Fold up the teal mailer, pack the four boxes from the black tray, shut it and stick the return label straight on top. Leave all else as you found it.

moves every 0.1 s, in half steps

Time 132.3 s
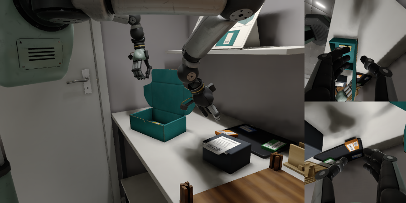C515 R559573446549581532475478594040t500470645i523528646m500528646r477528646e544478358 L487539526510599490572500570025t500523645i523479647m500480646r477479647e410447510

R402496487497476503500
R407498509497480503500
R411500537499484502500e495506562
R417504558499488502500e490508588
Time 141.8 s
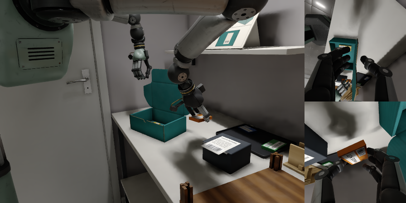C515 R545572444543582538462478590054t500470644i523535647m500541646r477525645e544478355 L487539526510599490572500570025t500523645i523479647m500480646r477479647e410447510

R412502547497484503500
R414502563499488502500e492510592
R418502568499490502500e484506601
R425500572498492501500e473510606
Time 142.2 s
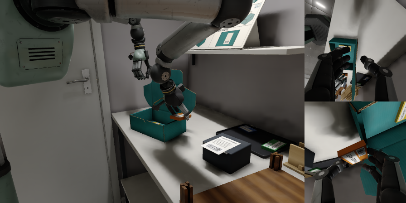C515 R528573455538583541454478586054t500470644i523535647m500541646r477525645e543480374 L487539526510599490572500570025t500523645i523479647m500480646r477479647e410447510

R433500576e466514606
R433502578500498500500e461516601
R436510575501496502500e457516588
R452540558
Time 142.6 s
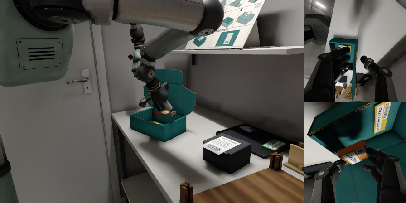C515 R514574472536584541451479585054t500470644i523535647m500541646r477525645e535483395 L487539526510599490572500570025t500523645i523479647m500480646r477479647e410447510

R471572536
R489590512e478550517
R496594501e481548508
R501566496e488534501
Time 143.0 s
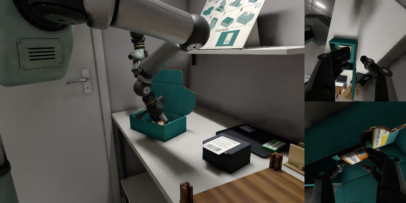C515 R508591479535584541451479585054t500470644i523535647m500541646r477525645e529494401 L487539526510599490572500570025t500523645i523479647m500480646r477479647e410447510

R501532496
R501510496
R501504496
R501504496500500500500
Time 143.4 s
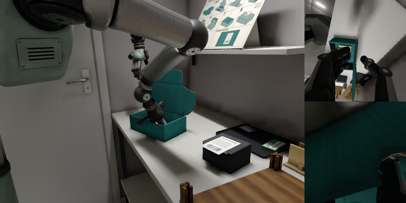C515 R508597479536583542451479584053t500471644i523535647m500541646r477525645e528496401 L487539526510599490572500570025t500523645i523479647m500480646r477479647e410447510

hold
Rt500505499i500490499
Rt500502500i500497500
Rt500499500i500500499
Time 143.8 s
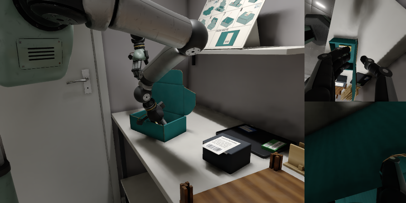C515 R508597479536583542451479584053t500471644i523536647m500541646r477525645e528496401 L487539526510599490572500570025t500523645i523479647m500480646r477479647e410447510

Ri500500499m500501500r500501500
Rt500498500i500500499m500502500r500502500
R499504496t500498500
Rt500495500i500502500m500504500r500504500
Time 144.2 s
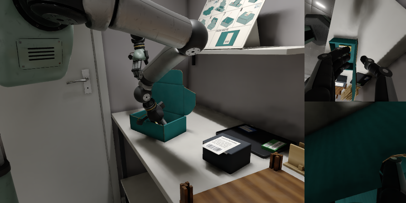C515 R508597479536583542451479584055t500470643i523538647m500543646r477527645e528496402 L487539526510599490572500570025t500523645i523479647m500480646r477479647e410447510

Rt500489501i500504500m500505500r500508500
Rt500486501i500504500m500503500r500510500
Rt500485502i500502500r500509501
Rt500484502i500499500m500499501
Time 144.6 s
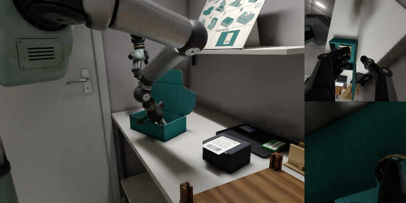C515 R508597480536583542450479584063t500466643i523542647m500546646r477536646e528496402 L487539526510599490572500570025t500523645i523479647m500480646r477479647e410447510

Rt500485502i500498500m500498501
Rt500485501i500497500m500497500
Rt500485501m500497500
Rm500497500
R504506491t500486501m500497500
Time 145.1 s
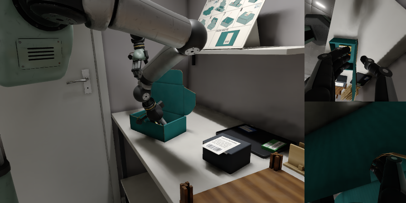C515 R508597480536583542450479584064t500461645i523539647m500543646r477538646e528496402 L487539526510599490572500570025t500523645i523479647m500480646r477479647e410447510

R505504490t500486500m500497500
R504500491t500487500m500496500
R504490493
R502460493t500493500m500498500
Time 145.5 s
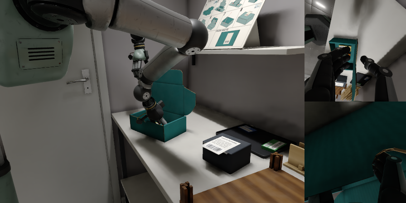C515 R508596479536584542450479584071t500450645i523539647m500540646r477538646e528495401 L487539526510599490572500570025t500523645i523479647m500480646r477479647e410447510

R498428494t500503500
R496412495t500509500e512456499
R499420490t500510500e512454499
R525446464t500508500
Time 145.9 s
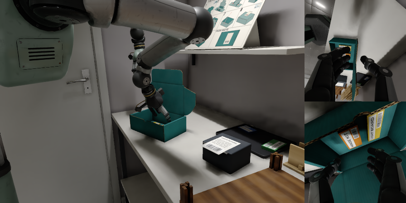C515 R508579478536583542450478584067t500455645i523539647m500539646r477538646e532487400 L487539526510599490572500570025t500523645i523479647m500480646r477479647e410447510

R551474433499502498500
R566488418499504498500
R568492418500504500500e537482406
R569496422502504499500e530480402
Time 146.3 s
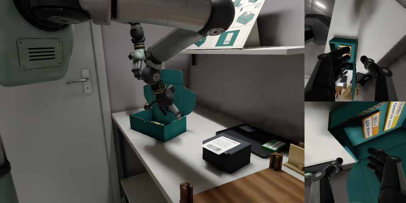C515 R521575462537583541452479585062t500459645i523539647m500539646r477538646e540483381 L487539526510599490572500570025t500523645i523479647m500480646r477479647e410447510

R570498427501504498500
R573502431499506498500
R580504433499508498500
R585504442501506498500
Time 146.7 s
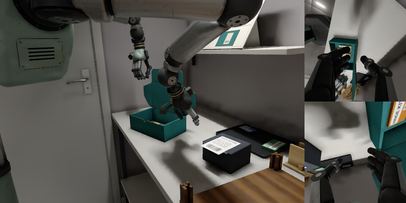C515 R538576447540583540456479587062t500459645i523539647m500539646r477538646e544481359 L487539526510599490572500570025t500523645i523479647m500480646r477479647e410447510

R590502453501504498500e498488428
R596500464501504498500
R597494476501504498500
R598494478499504498500
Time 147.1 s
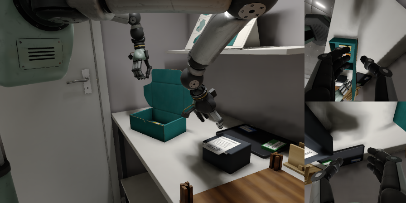C515 R559576438542582539458479589062t500459645i523539647m500539646r477538646e544479344 L487539526510599490572500570025t500523645i523479647m500480646r477479647e410447510

R596492480499504498500
R598494478501504498500
R598494478501504498500e499494496
R600502477501506498500
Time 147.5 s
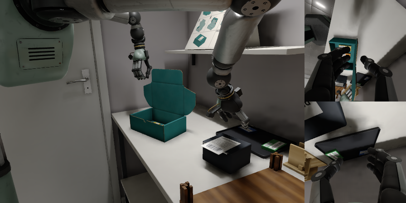C515 R581576433545581538461480590062t500459645i523539647m500539646r477538646e543478340 L487539526510599490572500570025t500523645i523479647m500480646r477479647e410447510

R594510481
R592528479499504498500
R586542481499504498500
R582552482501504498500
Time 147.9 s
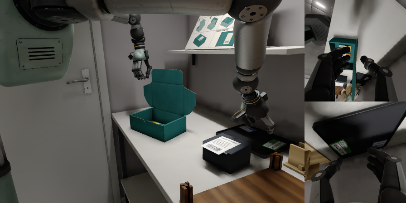C515 R602582429546581536463480591062t500459645i523539647m500539646r477538646e543481344 L487539526510599490572500570025t500523645i523479647m500480646r477479647e410447510

R575550484501504498500e499530548
R543528490
R512506497
hold
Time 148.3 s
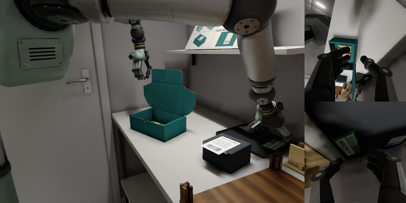C515 R613589427547580536465480591062t500459645i523539647m500539646r477538646e544485350 L488539526510599490572500570025t500523645i523479647m500480646r477479647e410447510

R496496499
hold
hold
R497516505502504501500
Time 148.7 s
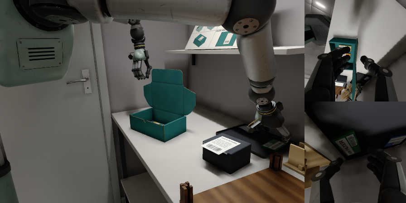C515 R613589427548580536465480591062t500459645i523539647m500539646r477538646e543485350 L487539526510599490572500570025t500523645i523479647m500480646r477479647e410447510

R496530507502506501500
R493524506502506501500
R494508508504506501500
R492502507502504501500
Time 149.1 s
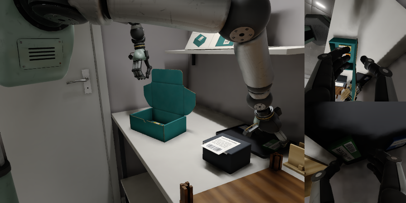C515 R613594428548580536469477592062t500459645i523539647m500539646r477538646e543489353 L487539526510599490572500570025t500523645i523479647m500480646r477479647e410447510

R490502509
R491504511
R492508509
R493512504t500501500
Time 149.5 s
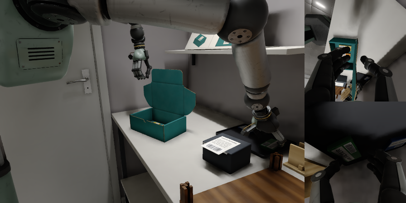C515 R612595430549580535470477593062t500459645i523539647m500539646r477538646e543489354 L487539526510599490572500570025t500523645i523479647m500480646r477479647e410447510

R494516502
hold
hold
Rt500499501
hold
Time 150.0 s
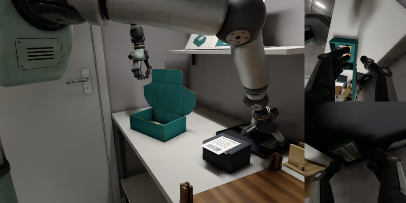C515 R612595430549580535470478593060t500461644i523539647m500539646r477538646e543490355 L487539526510599490572500570025t500523645i523479647m500480646r477479647e411447510

Rt500498501
R498504501
R504496501
R507498496
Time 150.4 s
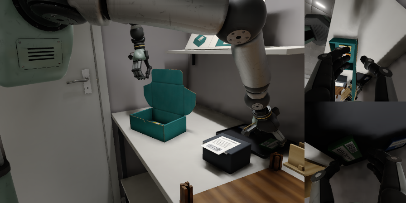C515 R613595430548580535470478593062t500459645i523539647m500539646r477538646e543490355 L487539526510599490572500570025t500523645i523479647m500480646r477479647e410447510

R506500492t500499501
R500502492
R497506497t500501500
R494508502
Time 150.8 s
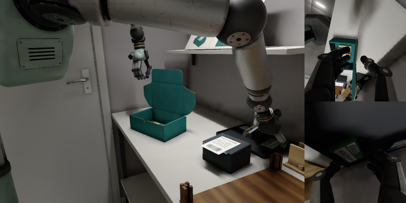C515 R613596429548580536470477593061t500460645i523539647m500539646r477538646e543491355 L487539526510599490572500570025t500523645i523479647m500480646r477479647e410447510

R495506504t500500499
R495510504
R495512504
hold
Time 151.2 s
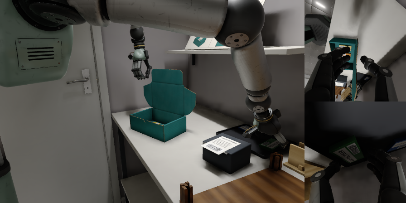C515 R614597429549580535470478593061t500460644i523539647m500539646r477538646e543491356 L487539526510599490572500570025t500523645i523479647m500480646r477479647e410447510

hold
R492504507t500499501
R490498509
R490500509
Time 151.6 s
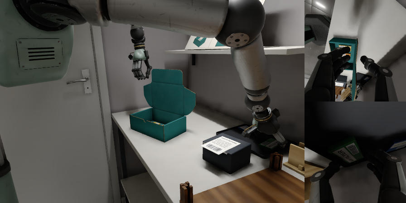C515 R613596430549580535470478593063t500458645i523539647m500539646r477538646e543491356 L488539526510599490572500570025t500523645i523479647m500480646r477479647e410447510

R490504509
R492508507
R493510504t500502501
hold
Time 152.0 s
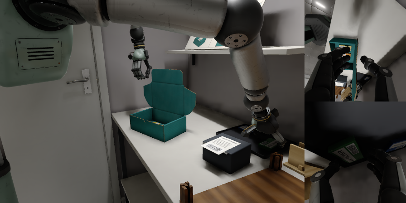C515 R613596431549580535470478593063t500458645i523539647m500539646r477538646e543491356 L487539526510599490572500570025t500523645i523479647m500480646r477479647e410447510

Rt500503501
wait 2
R494506502
R495504497
R495502497t500502500
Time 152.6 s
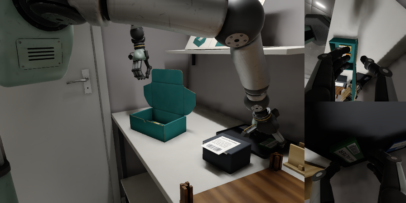C515 R613596430549580535470478593061t500460645i523539647m500539646r477538646e543491356 L487539526510599490572500570025t500523645i523479647m500480646r477479647e410447510

hold
hold
Ri500490500
Rt500503499i500491501
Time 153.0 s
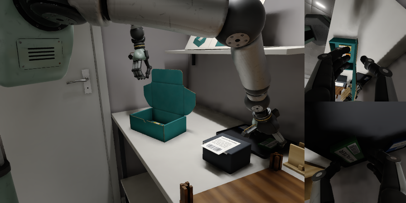C515 R613596430549580535470478593061t500461645i523535647m500539646r477538646e543491355 L487539526510599490572500570025t500523645i523479647m500480646r477479647e410447510

R496502501502500501500t500505499i500491501
Rt500506499i500491501
Ri500491500
Ri500490499
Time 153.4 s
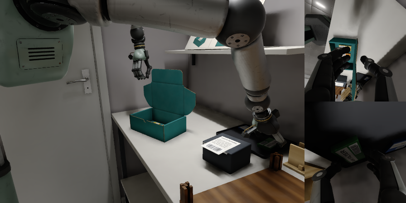C515 R613597430549580535470477593057t500464644i523527648m500539646r477538646e543491355 L487539526510599490572500570025t500523645i523479647m500480646r477479647e410447510

Rt500501501i500489498
R496500501t500499501
Rt500498501
Rt500497501
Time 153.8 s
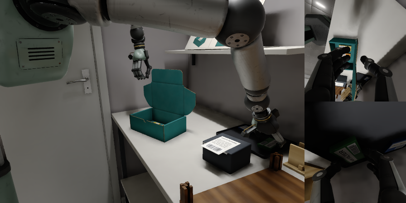C515 R612596431548580536470477593059t500462645i523524648m500539646r477538646e543491355 L487539526510599490572500570025t500523645i523479647m500480646r477479647e410447510

Rt500497501
hold
R499500498
R499484496t500499500
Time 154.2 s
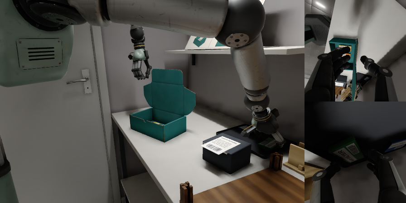C515 R612596431548580536470477593061t500460646i523522648m500539646r477538646e543491355 L487539526510599490572500570025t500523645i523479647m500480646r477479647e410447510

R493462498t500501499e507476494
R470438503t500505499
R446428507t500508498
R457450504t500511497
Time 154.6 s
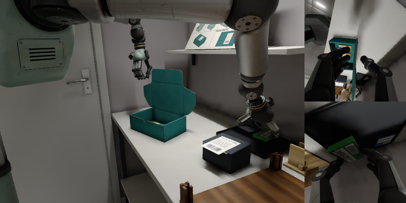C515 R606584431548580536470476592061t500460645i523522647m500539646r477538646e544484348 L488539526510599490572500570025t500523645i523479647m500480646r477479647e410447510

Rt500513497
R498498501t500513498
hold
R494492500
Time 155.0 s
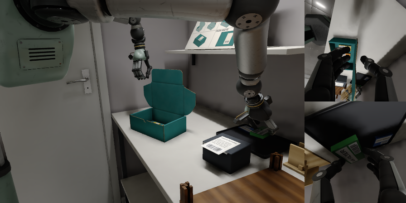C515 R605584432548580536470476593055t500466644i523526648m500539646r477538646e544483347 L488539526510599490572500570025t500523645i523479647m500480646r477479647e410447510

R464468504500498500500
R431444508500496500500
R414446511500494500500
R406464513500494500500e499482488
